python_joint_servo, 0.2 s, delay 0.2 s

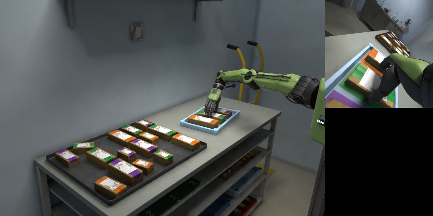R joints -56 87 16 93 54, 173 -724 826, 7 -5 -100, 79 61 3, 85, tips 15 -4 125, 21 96 125, 4 95 125, -13 96 122. Torso joints 561. Base. Camera 1063 702 1438, -34 -88 -34, -93 36 2
arm.servo_j([-0.986, 1.515, 0.279, 1.625, 0.937])
arm.gripper.move(0.085)
arm.move_thumb(0.015, -0.004, 0.125)
arm.move_index(0.021, 0.096, 0.125)
arm.move_middle(0.004, 0.095, 0.125)
arm.move_ring(-0.013, 0.096, 0.122)
torso.move(0.561)
base.move(0.000, 0.000, 0.000)

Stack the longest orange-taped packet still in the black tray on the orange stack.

arm.servo_j([-0.929, 1.622, 0.300, 1.527, 1.233])
arm.gripper.move(0.086)
arm.move_index(0.021, 0.098, 0.125)
arm.move_middle(0.004, 0.097, 0.125)
arm.move_ring(-0.013, 0.098, 0.122)
torso.move(0.556)
